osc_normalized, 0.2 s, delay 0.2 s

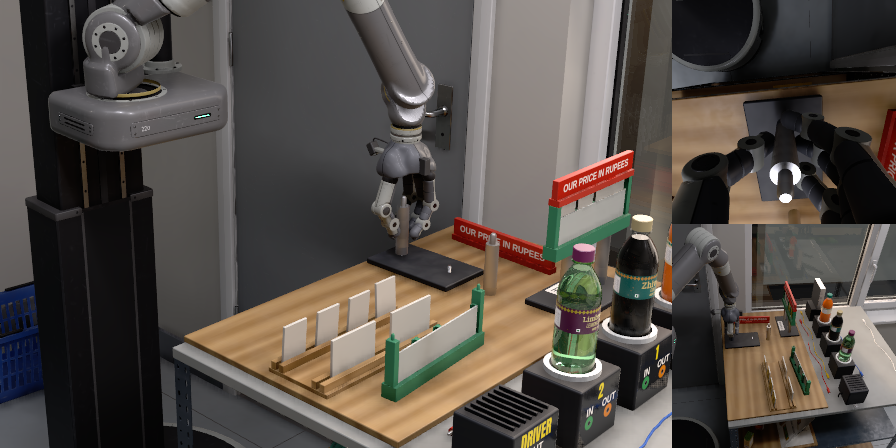R 390 405 91, 0 0 -100, 9 100 0, 20, tips 0 -22 176, 30 5 176, 0 21 178, -30 5 176. Base. Camera 1774 -1084 865, -68 64 -36, 68 73 1

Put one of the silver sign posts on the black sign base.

[0.002, 0.001, 0.000, -0.002, 0.002, -0.647, 0.93, 0.000, 0.000, 0.000, 0.000, 0.000, 0.000, 0.000, 0.000, 0.000, 0.000, 0.000, 0.000, 0.000, 0.000, 0.000]
